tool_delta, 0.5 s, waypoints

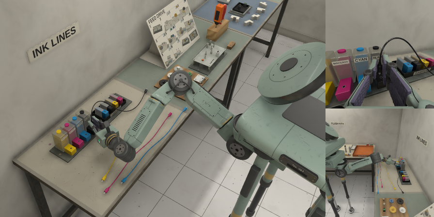R -243 1102 1016, -64 15 76, 77 0 64, 11. Base. Camera 1192, 4 70 71, 100 -6 0

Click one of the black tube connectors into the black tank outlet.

R484504506500500499489 B500500500
